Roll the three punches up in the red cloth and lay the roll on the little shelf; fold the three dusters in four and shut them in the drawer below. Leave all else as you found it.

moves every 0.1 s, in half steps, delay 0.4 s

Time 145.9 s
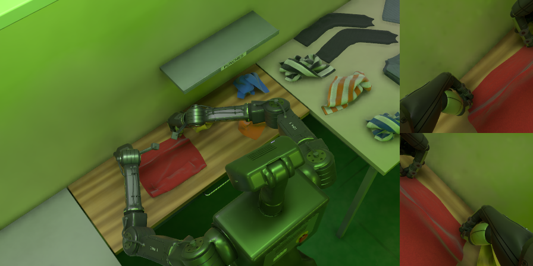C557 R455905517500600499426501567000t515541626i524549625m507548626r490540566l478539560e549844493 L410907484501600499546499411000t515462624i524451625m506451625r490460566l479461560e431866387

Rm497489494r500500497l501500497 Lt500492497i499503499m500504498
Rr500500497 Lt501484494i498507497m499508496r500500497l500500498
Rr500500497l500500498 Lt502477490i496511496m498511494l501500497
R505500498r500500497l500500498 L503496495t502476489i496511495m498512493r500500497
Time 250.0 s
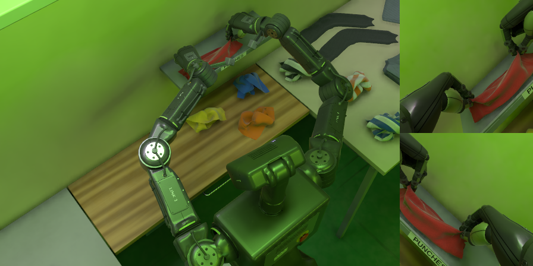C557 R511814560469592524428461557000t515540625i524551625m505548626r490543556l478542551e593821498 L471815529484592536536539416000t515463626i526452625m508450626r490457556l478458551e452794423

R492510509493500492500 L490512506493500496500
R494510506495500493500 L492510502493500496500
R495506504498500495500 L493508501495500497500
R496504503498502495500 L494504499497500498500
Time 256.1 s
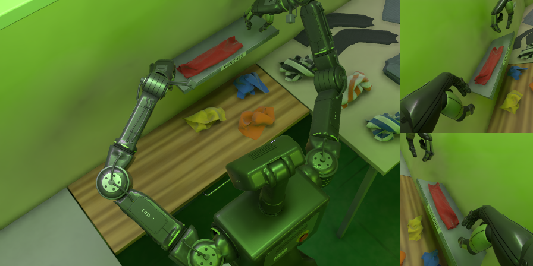C557 R533803560475597508408474529026t515526624i524567625m506568625r490541566l479539560e589810498 L458805501501597526496526404026t515474624i523433626m507433625r490460566l478461560e424793401

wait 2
R510500469499506497500t500496500i500504500m500504500 L496500475497496496500t500510500i500491499m500490500
R521502438499512497500e569528479 L491502451498492492500
R532508415499518497500e594530468 L486504428497488485500i500492500
R534514402499522497500e598526456 L484508415496484482500e476508473
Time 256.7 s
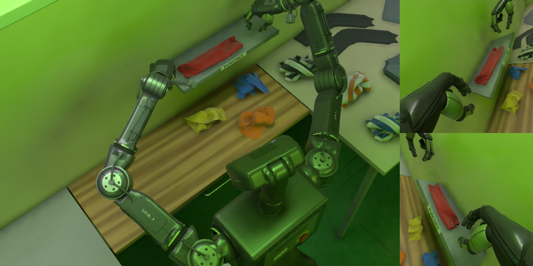C557 R533803559475597508408474529026t515526624i524567625m506568625r490541566l479539560e589810498 L458805501501597526496526404026t515474624i523433626m507433625r490460566l478461560e424792401

R530524407497522496500e591516453 L481514416495482481500e462520442
R520532419496522495500 L480520422495484481500e465514436
R508536438496522495500 L476522429495484481500
R500544452496524495500 L474524437495484481500
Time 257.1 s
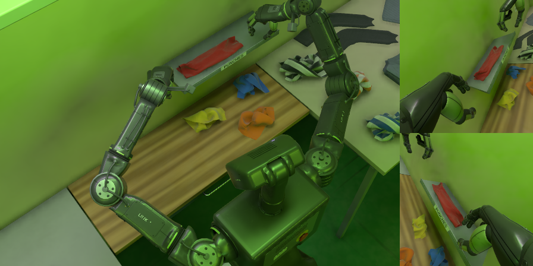C557 R538805547479597510411476538034t515523624i524571625m506572625r490541566l479539560e608816492 L456806490507597525505524403045t515483624i523423625m507423625r490460566l478461560e417795391

R494554458495524497500 L472524443498486478500
R492566461497522498500 L472526448501488478500
R492580466497522496500 L471530449505488475500
R491588467496524495500 L470534451506490473500
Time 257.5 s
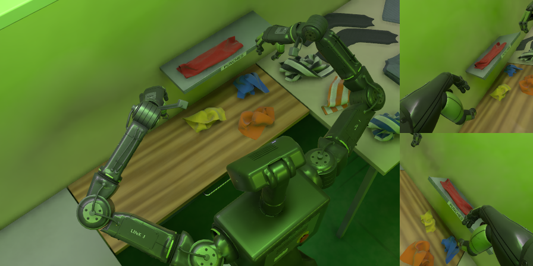C557 R541813531484598511418480553034t515522624i524571625m506572625r490541566l479539560e621817483 L452810474517596523520520404046t515483624i523423625m507423625r490460566l478461560e410799378

R490596469496524495500 L469540453506490473500
R488600473496522495500 L468544455506490473500
R488600477496522495500 L470548456506490473500
R488598480497524496500 L471552458506490473500
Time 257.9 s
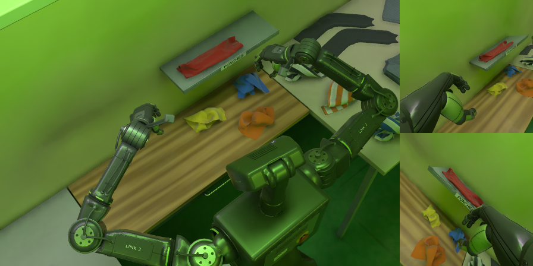C557 R540829524488599511428484567034t515522624i524571625m506572625r490541566l479539560e628816476 L447816463531591528533517407046t515483624i523423625m507423625r490460566l478461560e405808363

R486596483497524498500 L470554460508490474500
R487592486497524498500 L471558461508490474500
R490588490495522497500 L473564462508490474500
R490588490495522497500 L474568465507490472500
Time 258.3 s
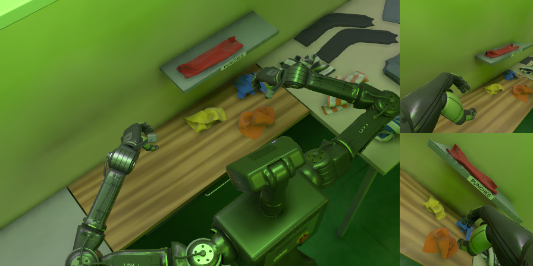C557 R537851519493599509440489579034t515522624i524571625m506572625r490541566l479539560e628817476 L441826454546582534543514411046t515483624i523423625m507423625r490460566l478461560e405817346

R492590491497524498500 L473570466507490472500
R492588493497522498500e466540520 L473572471508490474500
R493580496497520498500 L477568476506490478500
R495570497497518498500 L481560480505492480500
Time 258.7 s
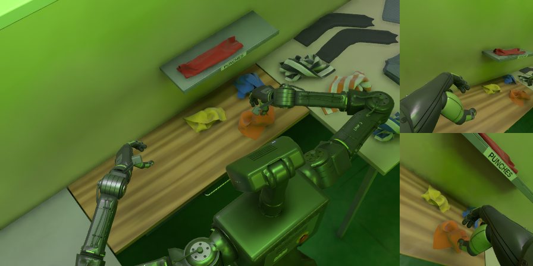C557 R535871517496600506454493589034t515522624i524571625m506572625r490541566l479539560e623824480 L435839447558570543552509415046t515483624i523423625m507423625r490460566l478461560e408822330

R496556495498514499500 L486548485504494484500
R497540496499510497500 L489534487504494489500
R501520498 L495518493
hold
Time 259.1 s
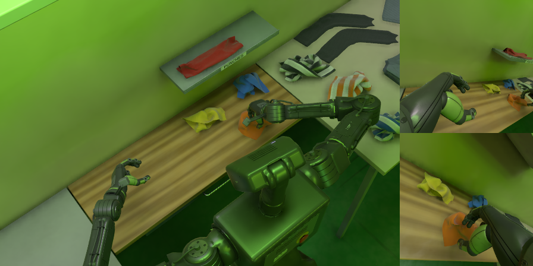C557 R533889516499600504469496595034t515522624i524571625m506572625r490541566l479539560e617833484 L430853442566556550559503419046t515483624i523423625m507423625r490460566l478461560e412825322

hold
hold
hold
hold
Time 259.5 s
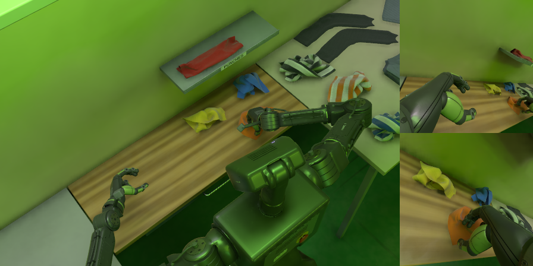C557 R532897515500600503475497597034t515522624i524571625m506572625r490541566l479539560e615837484 L428860440568550553561501421046t515483624i523423625m507423625r490460566l478461560e413826320

R500498500 L503498499
R501498503 L503500502
hold
R503498499 L503498499
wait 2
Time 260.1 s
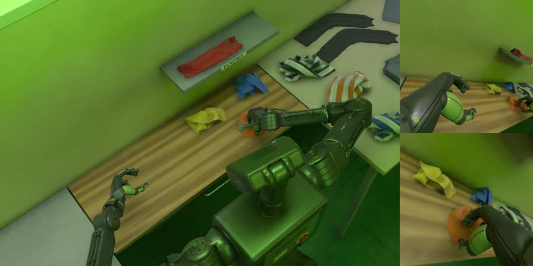C557 R532897516500600503475497597034t515522624i524571625m506572625r490541566l479539560e614837484 L428860440568550553561501421046t515483624i523423625m507423625r490460566l478461560e412826320

R501504498
R500510500
R500516500
R502520501
R502522501
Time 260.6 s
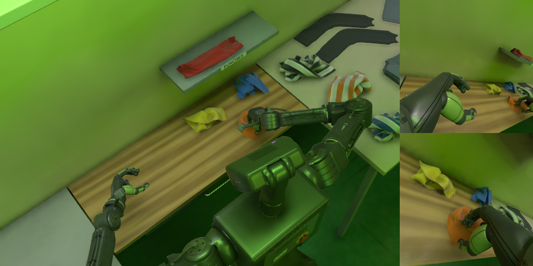C557 R532897516500600503475497597034t515522624i524571625m506572625r490541566l479539560e615837484 L428860440568550553561501421046t515483624i523423625m507423625r490460566l478461560e412826321

R500520500
R500516500
R500514500
R502512501
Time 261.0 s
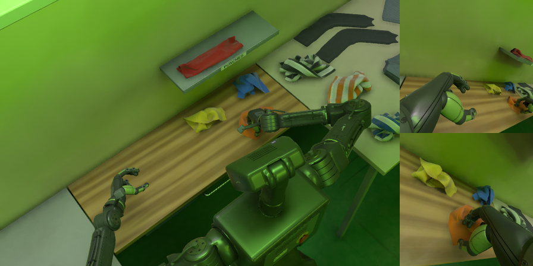C557 R532901516500600503475497597034t515522624i524571625m506572625r490541566l479539560e614838484 L428860440568550553561501421046t515483624i523423625m507423625r490460566l478461560e412826321

R502508501
R501504498
hold
hold
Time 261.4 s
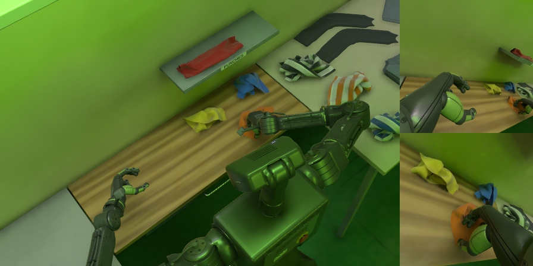C557 R532905516500600503475497597034t515522624i524571625m506572625r490541566l479539560e613840484 L428860440568550553561501421046t515483624i523423625m507423625r490460566l478461560e412826321

hold
Rt500504500i500496500m500495500
hold
Rt500504500i500496500m500495500
Rt501504500i500496500m500495500
Ri500496500m500495500
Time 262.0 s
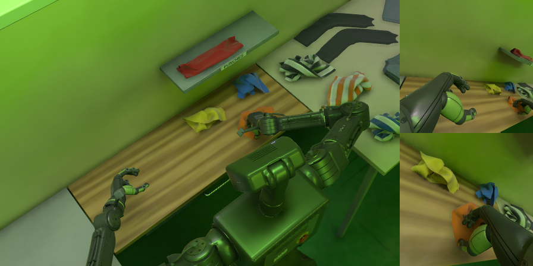C557 R532906517500600503475497597033t515523624i524571625m506571625r490541566l479539560e613840484 L428860440568550553561501421046t515483624i523423625m507423625r490460566l478461560e412826321

Rt501500500i500496500m500495500
Rt500498500i500496500m500495500
Ri500496500m500495500
Ri500495500m500495500
